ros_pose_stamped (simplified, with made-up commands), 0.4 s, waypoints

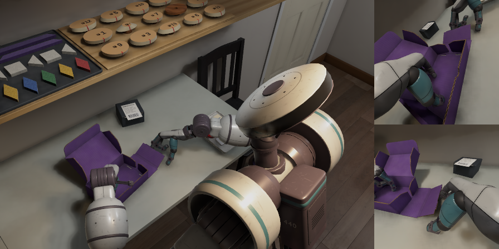R 615 -119 819, -6 60 -80, 100 9 0, 57, tips 22 5 154, 21 111 155, 8 54 93. L 621 154 823, 2 1 -100, -76 64 -1, 42, tips 21 -14 153, 21 -99 155, 9 -54 91. Base. Camera -151 662 2087, 45 -56 -69, -73 -67 7
right_pose: {position: {x: 0.6147, y: -0.1192, z: 0.8192}, orientation: {x: -0.641, y: -0.700, z: -0.212, w: 0.235}}
right_gripper: {position: 0.0573}
right_thumb: {thumb_x: 0.0217, thumb_y: 0.0047, thumb_z: 0.1537}
right_index: {index_x: 0.0212, index_y: 0.1106, index_z: 0.1547}
right_middle: {middle_x: 0.0085, middle_y: 0.0543, middle_z: 0.0929}
left_pose: {position: {x: 0.6214, y: 0.1544, z: 0.8229}, orientation: {x: -0.421, y: 0.907, z: 0.000, w: 0.011}}
left_gripper: {position: 0.0420}
left_thumb: {thumb_x: 0.0205, thumb_y: -0.0140, thumb_z: 0.1529}
left_index: {index_x: 0.0215, index_y: -0.0987, index_z: 0.1547}
left_middle: {middle_x: 0.0089, middle_y: -0.0541, middle_z: 0.0911}
base: {forward: 0.0000, left: 0.0000, turn_left: 0.000}

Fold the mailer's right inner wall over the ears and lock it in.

right_pose: {position: {x: 0.6123, y: -0.0854, z: 0.8166}, orientation: {x: -0.620, y: -0.706, z: -0.232, w: 0.252}}
right_gripper: {position: 0.0473}
right_thumb: {thumb_x: 0.0214, thumb_y: 0.0132, thumb_z: 0.1536}
right_index: {index_x: 0.0218, index_y: 0.1009, index_z: 0.1546}
right_middle: {middle_x: 0.0085, middle_y: 0.0539, middle_z: 0.0896}
left_pose: {position: {x: 0.6210, y: 0.1552, z: 0.8028}, orientation: {x: -0.421, y: 0.907, z: 0.000, w: 0.009}}
left_gripper: {position: 0.0490}
left_thumb: {thumb_x: 0.0213, thumb_y: -0.0110, thumb_z: 0.1535}
left_index: {index_x: 0.0213, index_y: -0.1054, index_z: 0.1550}
left_middle: {middle_x: 0.0089, middle_y: -0.0542, middle_z: 0.0904}
base: {forward: -0.0001, left: 0.0001, turn_left: 0.001}
